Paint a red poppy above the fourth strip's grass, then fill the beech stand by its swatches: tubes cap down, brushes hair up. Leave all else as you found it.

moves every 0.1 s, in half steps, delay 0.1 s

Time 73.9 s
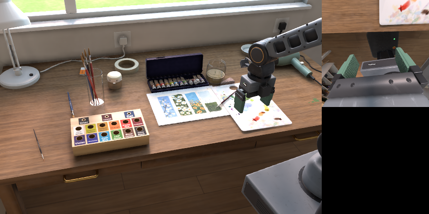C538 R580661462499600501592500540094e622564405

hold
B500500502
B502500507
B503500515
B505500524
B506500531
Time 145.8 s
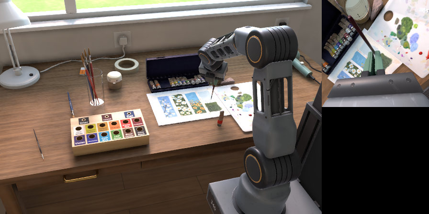C538 R558676524522587544590499457004e570592431

hold
R500498500501500502500
hold
hold
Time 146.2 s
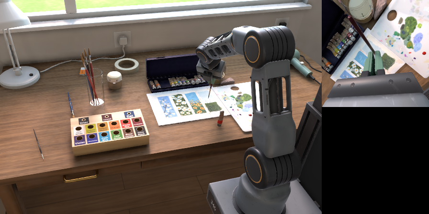C538 R557675525521587544590500457004e570593431

R515500490
R536500479
R566500462
R587500451
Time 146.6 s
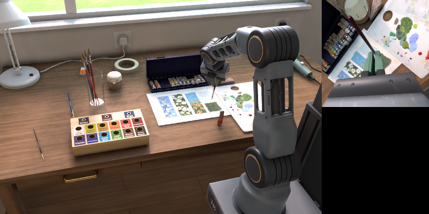C538 R565676520521587544590500457004e573590427

R599500443
R602500441
R599500443
R591500449
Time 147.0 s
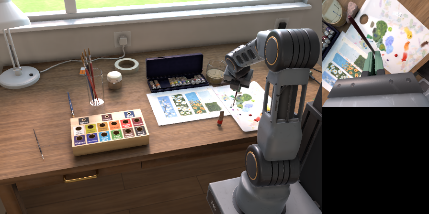C538 R586676508521587544590500457004e579587415

R568500461
R543500475
R521500489
hold
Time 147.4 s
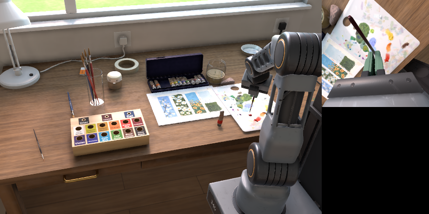C538 R596676502521587544590500457004e581586409

hold
hold
R497500495505500497500
R495500489515500493500
R495502484520500490500
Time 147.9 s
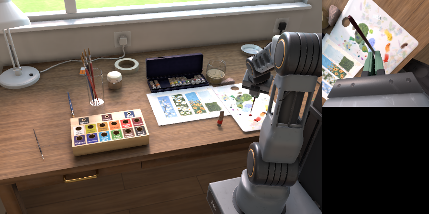C538 R596676502523586546590499457004e581586407

R492504484522500490500
R492504484524500489500
R492506488516500492500
R498508497
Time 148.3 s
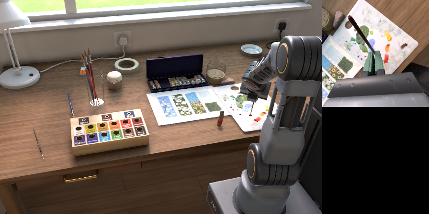C538 R595676498529575559590500457004e580586403

R501510502498500501500
R501510502
R501506502498500501500
hold
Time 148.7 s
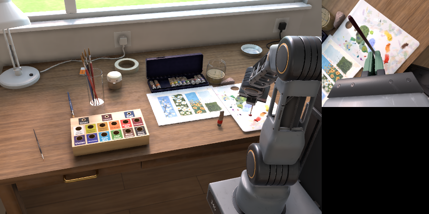C538 R595678499529575559590500457004e580586405

hold
hold
hold
hold
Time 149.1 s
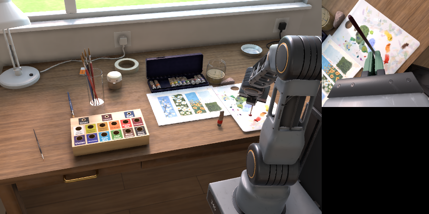C538 R595678499529575559590500457004e580586405

hold
R498502501
hold
hold
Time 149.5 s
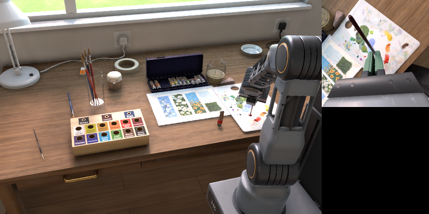C538 R595678499529575559590500457004e580586405

hold
R502502499
hold
hold
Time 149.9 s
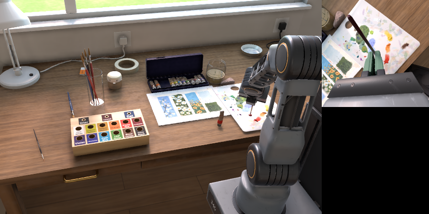C538 R595678499529575559590500457004e580586405

R502502499
hold
hold
R498500501
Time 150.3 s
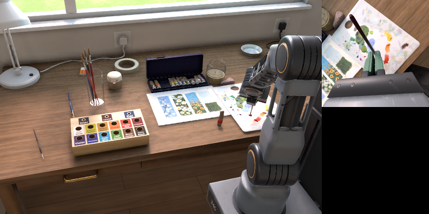C538 R595678499529575559590500457004e580586405

hold
R492490505498500501500
R478480514497500502500
R447482539493500504500
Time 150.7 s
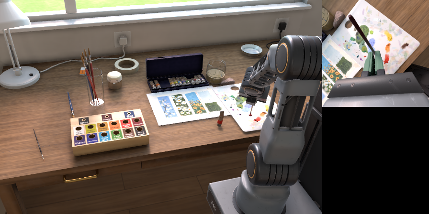C538 R594677499528576558590500457004e580586404

R418492560487500506500
R401500571485500507500
R396500572485500507500
R400500570485500507500
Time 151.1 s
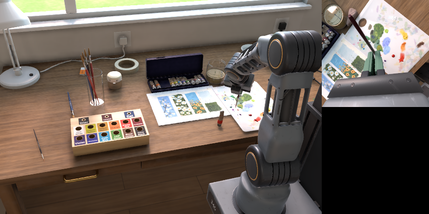C538 R576675512525582551590500456004e576588419

R406500565485498507500
R430500550492498505500
R456500531495500503500
R480500513
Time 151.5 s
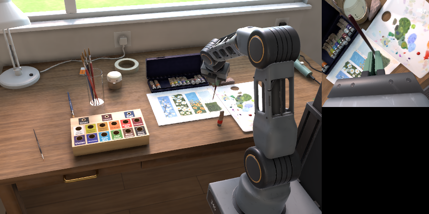C538 R559675523522587544590499457004e570592431

R494500506
R501500502501500502500
hold
hold
